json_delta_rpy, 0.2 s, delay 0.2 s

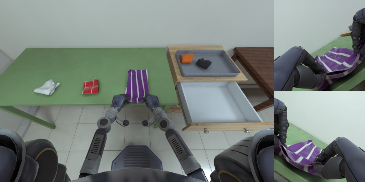R 456 -54 854, 56 32 -76, 76 16 63, 0, tips 15 42 125, 21 53 126, 5 53 126, -13 47 121, -28 49 109. L 457 70 855, 56 -32 -76, -76 16 -63, 0, tips 15 -40 125, 22 -51 126, 5 -51 126, -13 -47 121, -28 -48 109. Base. Head 0 56. Camera 102 0 1490, 56 0 -83, 0 -100 0

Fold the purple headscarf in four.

{"right": {"position": {"x": 8.4, "y": -0.5, "z": 14.0}, "rotation": {"roll": 0.4, "pitch": 3.3, "yaw": 0.1}}, "left": {"position": {"x": 7.4, "y": -0.4, "z": 13.2}, "rotation": {"roll": -0.5, "pitch": 2.6, "yaw": 0.0}}}
